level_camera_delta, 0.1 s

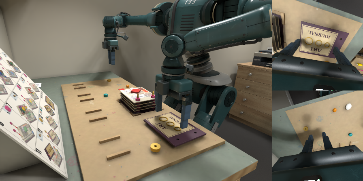R -138 154 944, -1 100 0, 45 0 -90, 30. L 104 240 464, -1 100 0, 48 1 -88, 110. Base. Camera 1097, 0 32 95, 100 1 0

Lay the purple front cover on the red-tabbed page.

R500500500 L500515500500500500500 B500500500
